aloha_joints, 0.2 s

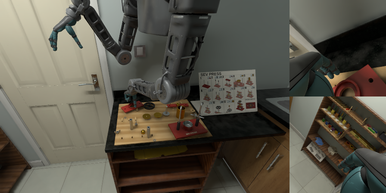R joints 10 11 -9 144 7 -115 16, 411 -206 1342, 0 0 -100, 100 0 0, 96, tips 15 -12 123, 21 106 124, 4 106 125, -13 107 122. L joints 1 -2 -83 72 -5 -38 10, 106 -229 918, 0 0 -100, -24 97 0, 84, tips 15 3 124, 24 -96 126, 6 -96 125, -10 -40 66. Torso joints 684. Base. Camera 295 580 1465, -29 -81 -51, -94 35 -2
[0.026, -0.041, -1.444, 1.261, -0.085, -0.662, 0.170, 0.87, 0.015, 0.003, 0.124, 0.024, -0.096, 0.126, 0.006, -0.096, 0.125, -0.010, -0.040, 0.066, 0.170, 0.199, -0.153, 2.510, 0.115, -2.006, 0.277, 1.00, 0.015, -0.012, 0.123, 0.021, 0.106, 0.124, 0.004, 0.106, 0.125, -0.013, 0.107, 0.122, 0.684, 0.000, 0.000, 0.000]

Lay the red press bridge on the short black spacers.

[0.047, -0.062, -1.468, 1.174, -0.089, -0.600, 0.208, 0.87, 0.015, 0.003, 0.124, 0.024, -0.096, 0.126, 0.006, -0.096, 0.125, -0.010, -0.040, 0.066, 0.171, 0.199, -0.153, 2.511, 0.116, -2.008, 0.277, 1.00, 0.015, -0.012, 0.123, 0.021, 0.106, 0.124, 0.004, 0.106, 0.125, -0.013, 0.107, 0.122, 0.684, 0.000, 0.000, 0.000]
